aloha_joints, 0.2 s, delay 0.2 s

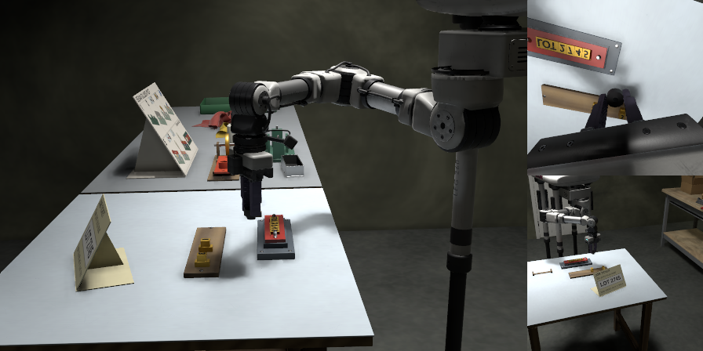R joints 82 97 -85 119 -82 90 -150, 633 -158 119, 1 -1 -100, -13 99 -1, 28. Torso joints 606. Base. Camera 1022 1054 506, -32 -92 -24, -94 33 -3
[1.434, 1.689, -1.488, 2.085, -1.440, 1.578, -2.613, 0.25, 0.606, 0.000, 0.000, 0.000]

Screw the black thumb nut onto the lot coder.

[1.622, 1.666, -1.471, 2.220, -1.443, 1.596, -2.879, 0.00, 0.606, 0.000, 0.000, 0.000]
